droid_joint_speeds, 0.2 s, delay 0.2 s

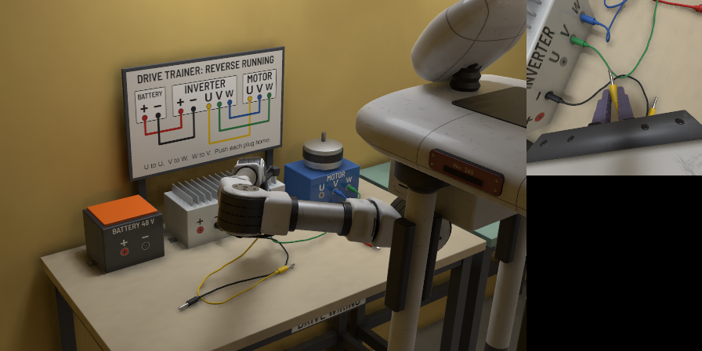R joints -69 99 99 113 77 51 16, 744 19 96, 27 -39 -88, -82 -57 0, 12. Torso joints 688. Base. Camera -596 982 942, 75 -53 -39, -58 -82 1

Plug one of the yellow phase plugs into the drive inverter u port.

[0.43, 0.29, 0.23, -0.02, 0.87, -0.01, -2.18, 1.00, 0.000, 0.000, 0.000, 0.00]
